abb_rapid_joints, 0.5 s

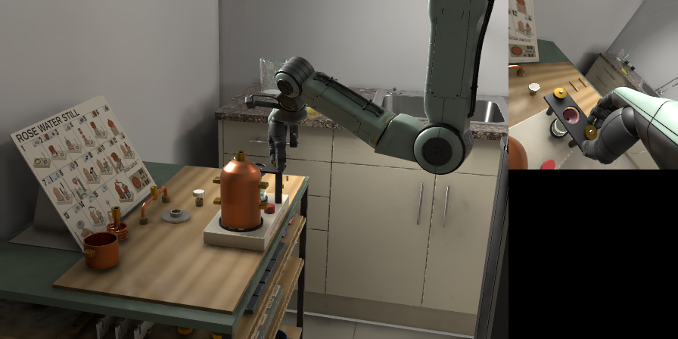R joints 15 -8 122 -30 -92 50, 432 -191 1016, -1 1 -100, 30 -95 -1, 34, tips 19 29 149, 31 83 150, 8 83 150, -13 48 78. Torso joints 838. Base. Camera 137 1228 1504, 23 -91 -33, -97 -25 1
MoveAbsJ [15.1,-7.8,121.7,-30.2,-92.0,50.1], vmax, fine, tool0;
g_MoveTo 34.5;
Set_thumb [19.3,29.1,148.7];
Set_index [30.5,82.6,149.6];
Set_middle [8.2,82.8,149.7];
Set_ring [-13.5,48.1,78.3];
Set_torso [837.6];
Set_base [0.0,0.0,0.0];

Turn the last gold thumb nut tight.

MoveAbsJ [28.7,-12.5,125.8,-4.9,-76.7,7.6], vmax, fine, tool0;
g_MoveTo 34.2;
Set_thumb [19.5,29.2,148.7];
Set_index [30.5,82.0,149.5];
Set_middle [8.2,82.2,149.7];
Set_ring [-13.5,48.0,78.6];
